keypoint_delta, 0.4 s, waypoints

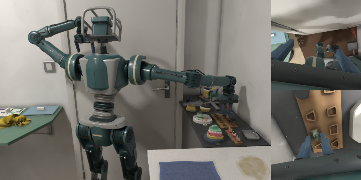R 554 587 1374, 0 100 0, -100 0 -1, 24. L -351 209 1655, 5 95 31, 93 7 -36, 110. Base. Camera 632, -1 29 96, 100 3 0

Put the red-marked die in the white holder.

R500503500476500499524500500 L500500500 B500500500
